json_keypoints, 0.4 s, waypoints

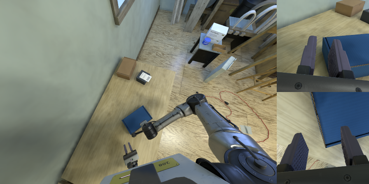R 214 -64 171, 20 7 -98, 92 34 21, 54. L 121 93 196, 99 15 -2, 15 -98 -13, 22. Base. Camera 214 -14 945, 35 -9 -93, -25 -97 0
{"right": {"points": [190.4, -72.3, 288.2, 180.5, -76.5, 163.1, 248.0, -51.7, 178.6]}, "left": {"points": [2.3, 75.4, 198.3, 124.0, 72.6, 193.5, 117.9, 113.8, 199.0]}, "base": [0.0, 0.0, 0.000]}

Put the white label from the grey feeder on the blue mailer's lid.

{"right": {"points": [190.3, -72.2, 288.2, 180.1, -76.4, 163.1, 248.2, -51.4, 178.6]}, "left": {"points": [2.2, 75.4, 197.9, 123.9, 72.6, 193.2, 117.8, 113.8, 198.8]}, "base": [2.3, -1.2, 0.021]}
